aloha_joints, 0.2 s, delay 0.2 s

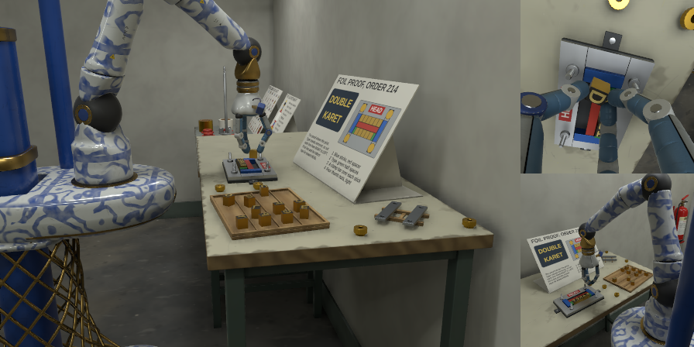R joints 28 17 43 118 -16 51 -139, 432 65 88, -1 -1 -100, -96 28 1, 16, tips 0 -30 148, 9 4 147, -6 5 147. Torso joints 507. Base. Camera 291 -1189 359, 13 96 -26, 99 -14 -2
[0.483, 0.305, 0.756, 2.060, -0.274, 0.885, -2.432, 0.11, 0.000, -0.030, 0.148, 0.009, 0.004, 0.147, -0.006, 0.005, 0.147, 0.507, 0.000, 0.000, 0.000]

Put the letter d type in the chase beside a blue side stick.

[0.432, 0.401, 0.780, 2.037, -0.376, 0.853, -2.575, 0.00, 0.000, -0.022, 0.145, 0.007, 0.001, 0.145, -0.003, 0.002, 0.144, 0.507, 0.000, 0.000, 0.000]
